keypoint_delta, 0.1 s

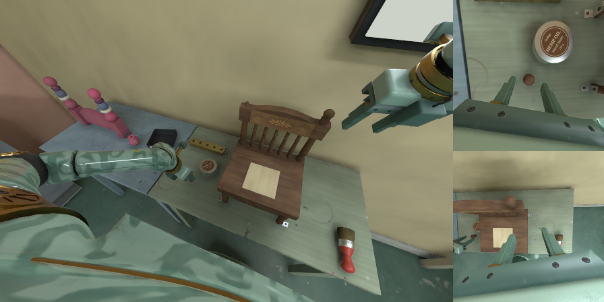R 293 219 243, 6 94 33, 99 0 -16, 52. L -172 587 329, 18 96 23, 81 -1 -59, 52. Base. Head 21 52. Camera 648, 0 79 62, 100 0 0

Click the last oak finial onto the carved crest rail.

R500500500 L504521506500501499500501499 B500500500
